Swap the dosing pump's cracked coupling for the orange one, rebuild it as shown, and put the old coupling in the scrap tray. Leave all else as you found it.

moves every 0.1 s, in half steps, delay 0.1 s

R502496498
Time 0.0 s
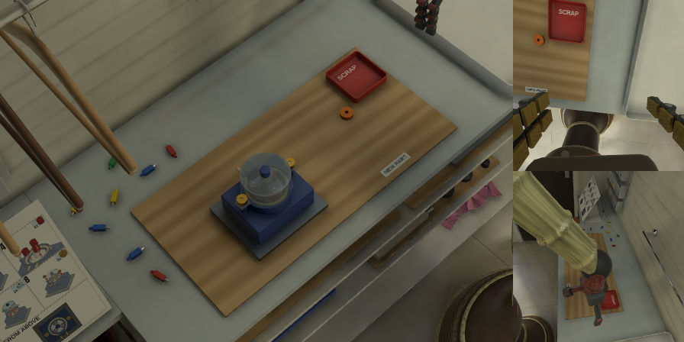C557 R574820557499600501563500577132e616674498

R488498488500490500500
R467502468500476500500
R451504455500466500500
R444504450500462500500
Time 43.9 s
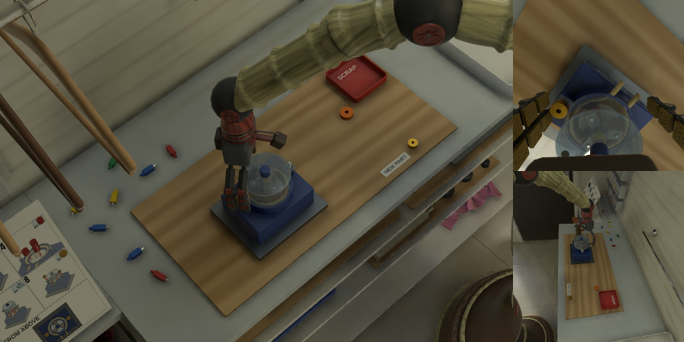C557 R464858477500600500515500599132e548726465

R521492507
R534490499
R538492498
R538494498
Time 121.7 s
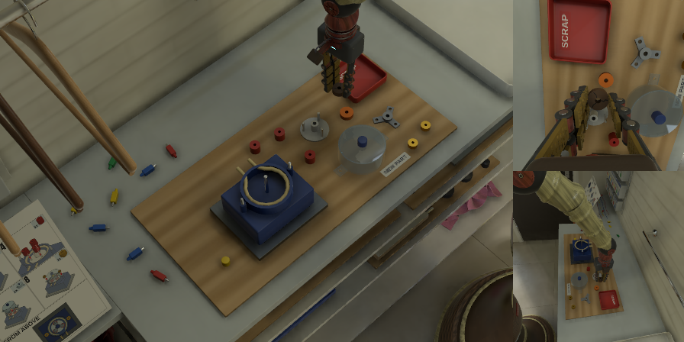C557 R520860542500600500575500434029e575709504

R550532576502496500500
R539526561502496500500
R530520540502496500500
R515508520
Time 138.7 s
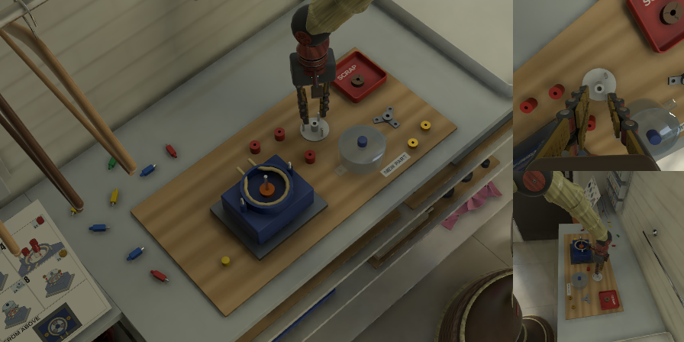C557 R504867527500600500599500515027e564716495

hold
R504496499
hold
hold
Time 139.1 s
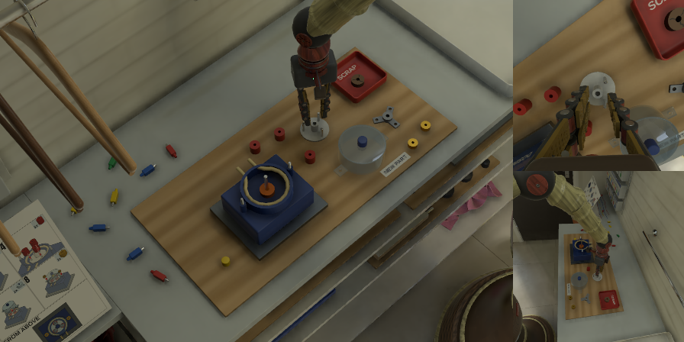C557 R504868528500600500598500518027e564718497

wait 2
R502498500
hold
R502496500
hold
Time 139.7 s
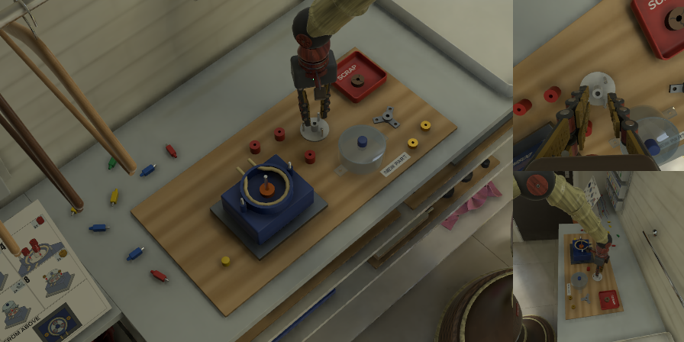C557 R504869528500600500598500518027e564718497

hold
R502508500500504502500
R502520500500508502500
R502528500
R500526500
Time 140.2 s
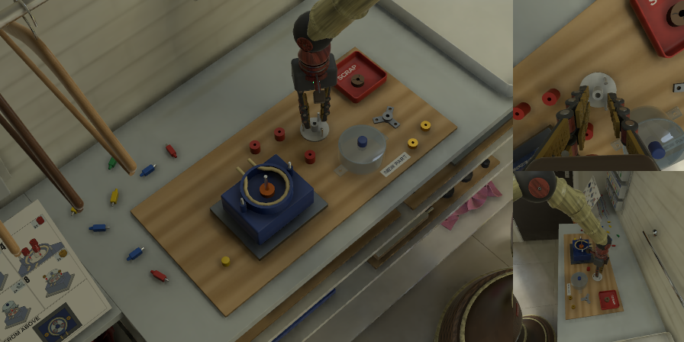C557 R504872528499600500599501515027e563720497

R504526499
R504522499
hold
hold
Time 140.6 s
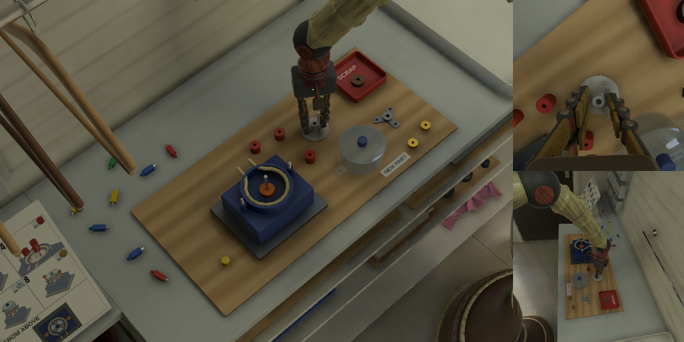C557 R504878528500600500599500514027e562725498

R502496502
hold
hold
R502496500
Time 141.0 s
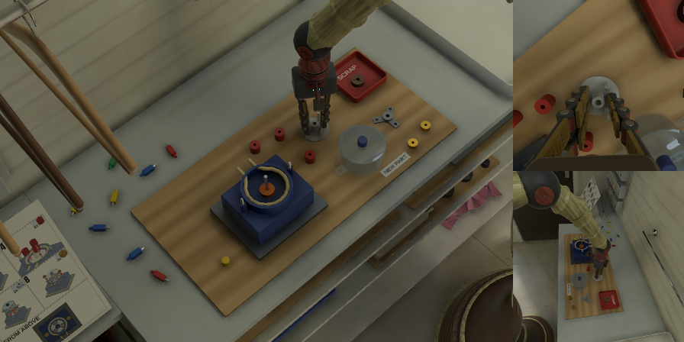C557 R504878528499600500599501515027e561725498

R502496500500500500483
hold
hold
hold
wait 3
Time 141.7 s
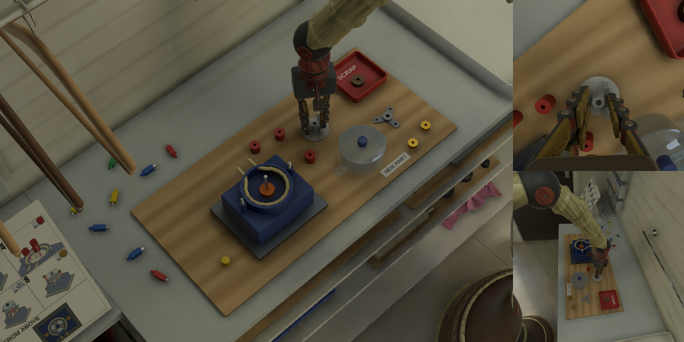C557 R504878528500600500599501515023e561725498

hold
hold
hold
R502496500500500500493
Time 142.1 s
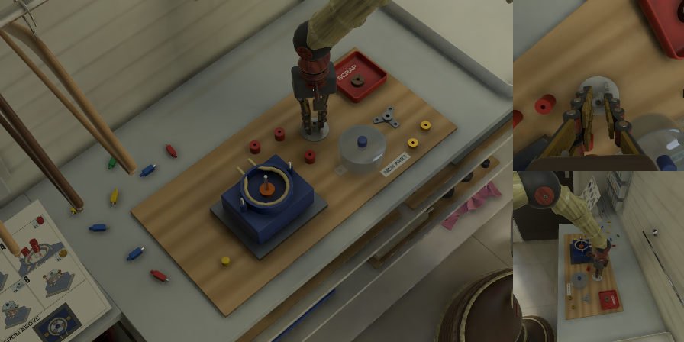C557 R504878528500600500599500515015e561725498

hold
hold
hold
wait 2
R502466498
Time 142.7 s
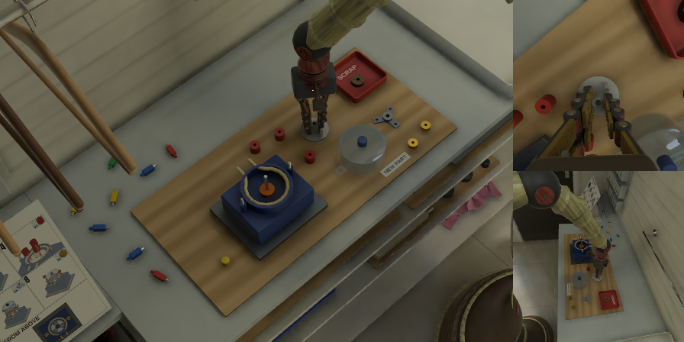C557 R504878528500600500599500515015e561725498

R499434492
R491410477
R484408458500498498500
R473412441
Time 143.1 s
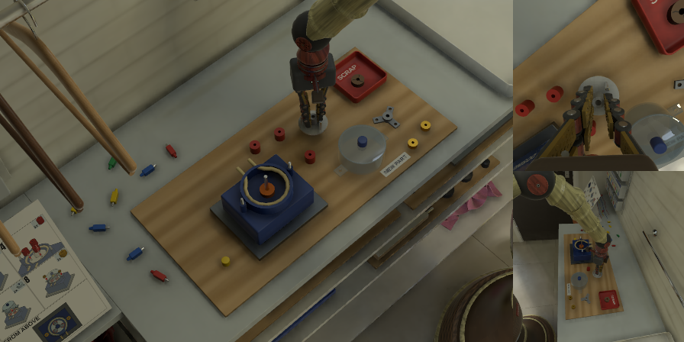C557 R503867526499600500599501514015e564717495

R467422430500498498500
R464434420
R459440417498496500500
R459448413
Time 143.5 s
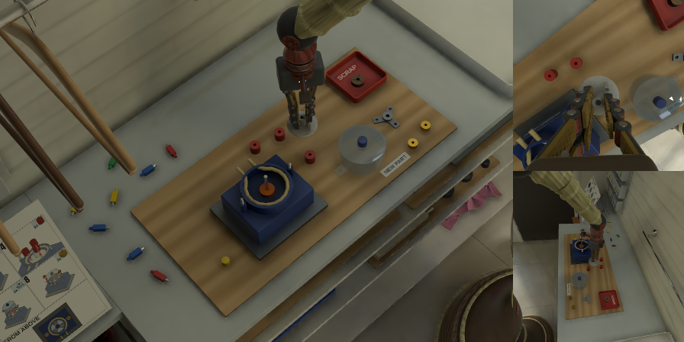C557 R496851511500600501599500516015e565706484

R459452411
R458460407500498500500
R456464407
R456474409
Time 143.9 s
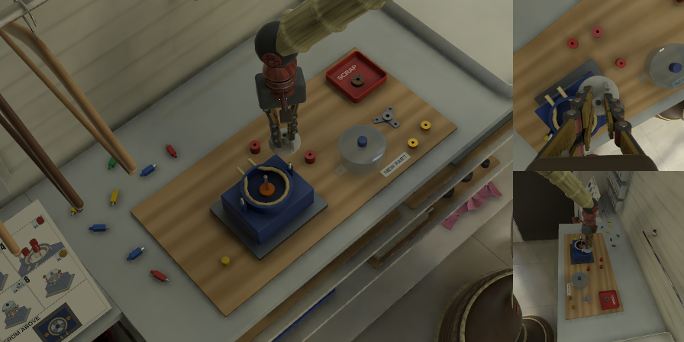C557 R486841492500600501598500518015e564702473

R462486419498498500500
R478508445
R490524473
R501520494
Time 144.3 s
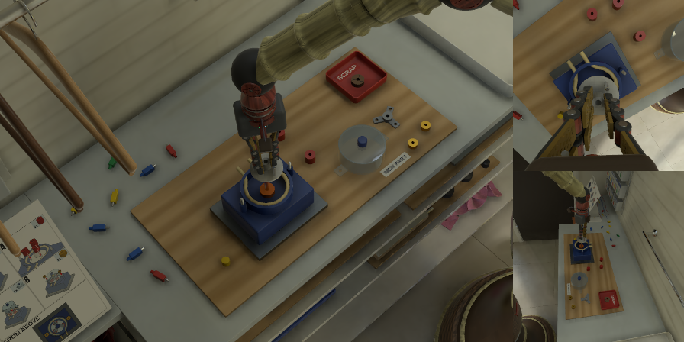C557 R478839475501600501598499519015e560704464

hold
hold
hold
hold
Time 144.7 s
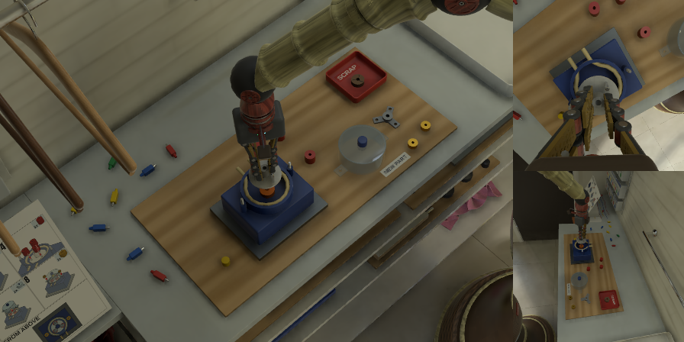C557 R477842475500600500598500519015e559706464

hold
R502498502
R502502502500504502500
R502504502500506502500
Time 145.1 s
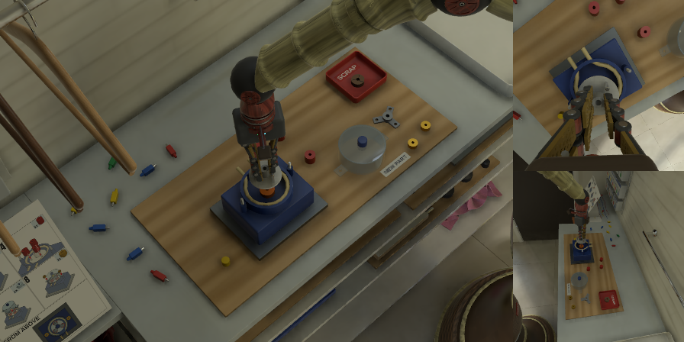C557 R477842475500600500598500519015e559706464

R502506502500504500500
R502506502
R502508502
R502508500
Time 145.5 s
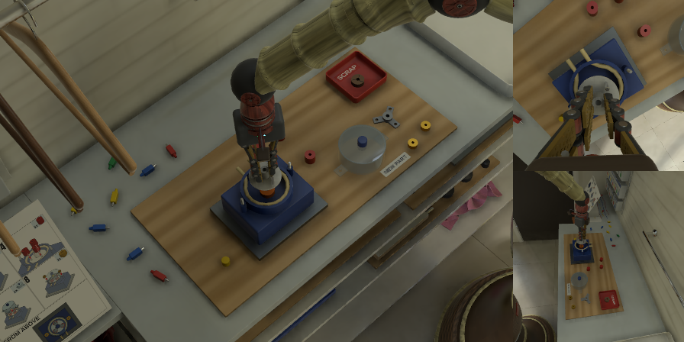C557 R477844475500600500599500516015e558707464

R504506499
R504506499
R502506500
R502506500
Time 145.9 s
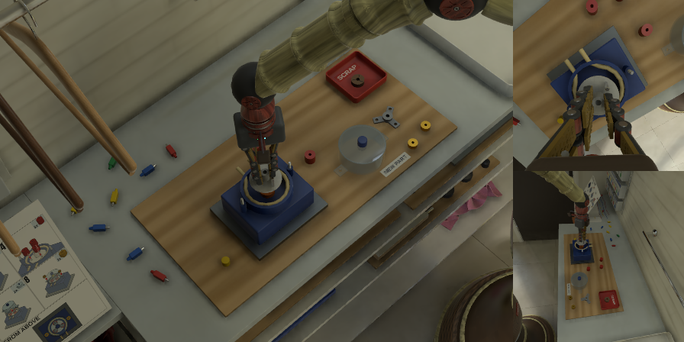C557 R477847475500600500599500516015e557709464

R502506502
R502506502
R504508499
R504508499
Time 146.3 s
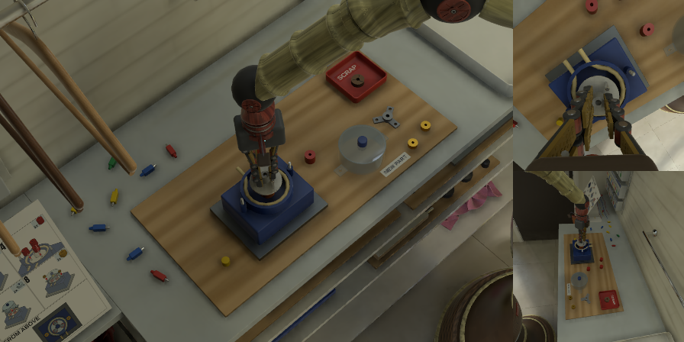C557 R477849475500600500599500516015e556710464

R504508499
R502506500
R502506502
R502506502
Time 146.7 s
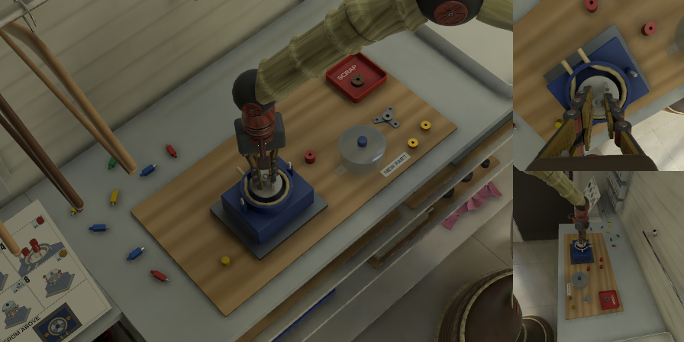C557 R477851475500600500599500516015e556712464

R502506500
R502506500
R504506499
R504506499
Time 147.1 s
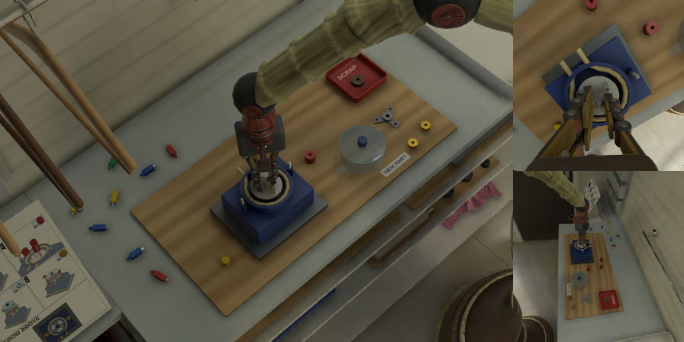C557 R477854475500600500599500516015e555713464

R504506499
R502506500
R502506502
R502504502
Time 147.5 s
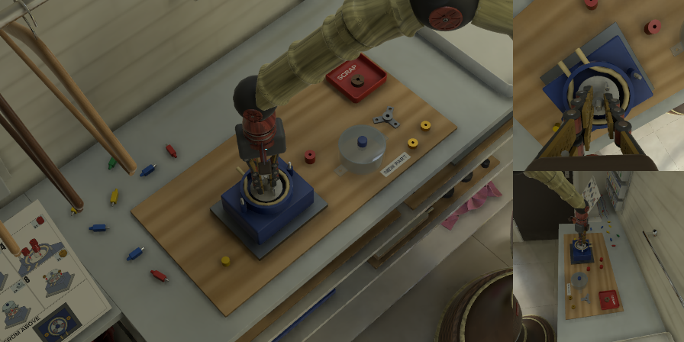C557 R477856475500600500599500516015e554715464

R504496499
hold
R502496500
hold
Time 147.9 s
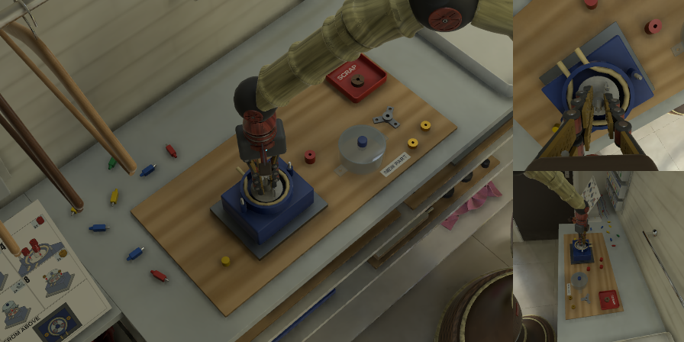C557 R477856475500600500599500516015e554715464

hold
hold
R502496502500500500512
hold
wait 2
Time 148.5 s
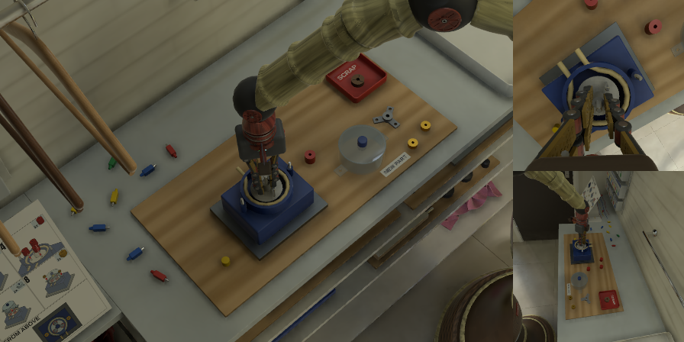C557 R477856475500600500599500516016e554715465

R504496499
hold
hold
hold
R502466500500500500507
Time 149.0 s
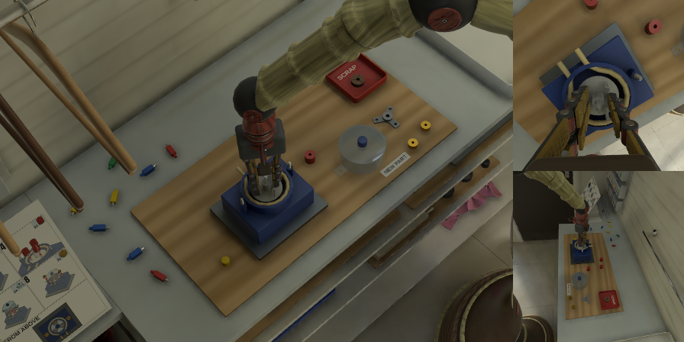C557 R477856475500600500599500516027e554715465

R505436503
R517420522500494502500
R537432543500486500500
R550460567500480500500
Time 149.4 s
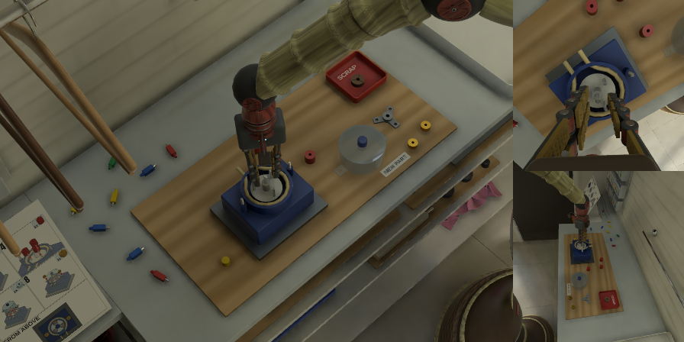C557 R478846476500600500598500518030e558708465

R558492580500478500500
R563520584500476498500
R560536580500476498500
R555558569500476500500
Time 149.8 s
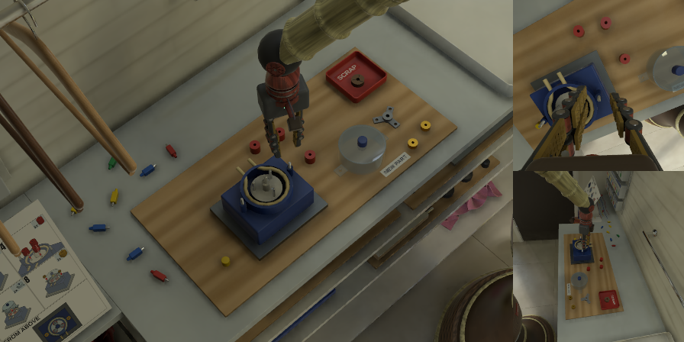C557 R490843492499600500594501533034e565702473

R547572558500476500500
R534584541502476500500
R522586529502478500500
R514576514502482500500
